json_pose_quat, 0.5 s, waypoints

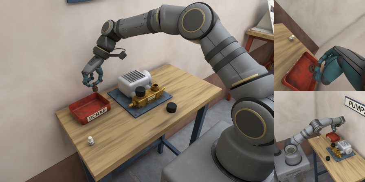R 560 171 945, 0 5 -100, 0 100 5, 3, tips 14 27 90, 15 47 92, 5 38 53. Base. Camera 15 385 1325, 64 -50 -59, -62 -78 -1
{"arm": {"position": [0.560, 0.171, 0.945], "rotation": [0.002, 0.001, -1.000, -0.025], "gripper": 0.003, "thumb": [0.014, 0.027, 0.090], "index": [0.015, 0.047, 0.092], "middle": [0.005, 0.038, 0.053]}, "base": [0.000, 0.000, 0.000]}

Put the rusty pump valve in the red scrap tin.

{"arm": {"position": [0.569, 0.193, 0.897], "rotation": [0.000, -0.044, -0.999, -0.026], "gripper": 0.000, "thumb": [0.015, 0.035, 0.087], "index": [0.017, 0.039, 0.087]}}
